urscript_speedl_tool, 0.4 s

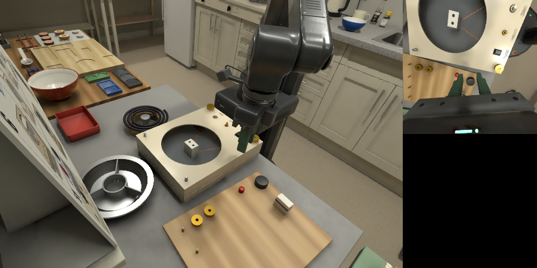R 134 371 415, 0 100 0, 54 0 84, 31. Base. Camera 1345, 5 65 76, 100 -8 0

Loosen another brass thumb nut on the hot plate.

speedl(in_tool([0.013, 0.176, 0.035, 0.02, 0.00, 1.46]), a=5)
rq_move(183)
set_base([0.000, 0.000, 0.000])
